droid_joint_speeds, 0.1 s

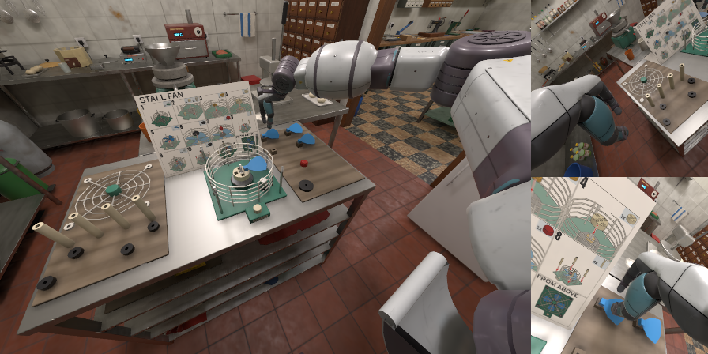R joints 137 62 -114 90 -110 51 -133, 858 -463 101, 0 -1 -100, 99 -17 0, 14, tips 21 34 154, 23 82 155, 9 54 93. L joints 90 85 -35 116 93 -74 9, 620 439 283, 1 -1 -100, -93 38 -1, 18, tips 21 -31 153, 23 -84 155, 9 -54 93. Torso joints 364. Base. Head -33 45. Camera 225 -44 497, 60 -39 -70, -54 -84 0

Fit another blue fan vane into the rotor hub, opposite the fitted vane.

[-0.05, -0.02, 0.00, 0.03, -0.05, -0.05, 0.04, 0.89, 0.000, 0.000, 0.000, 0.000, 0.000, 0.000, 0.000, 0.000, 0.000, 0.00, 0.00, 0.00, 0.00, 0.00, 0.00, 0.00, 0.85, 0.000, 0.000, 0.000, 0.000, 0.000, 0.000, 0.000, 0.000, 0.000, 0.000, 0.000, 0.000, 0.00, 0.00, 0.00]
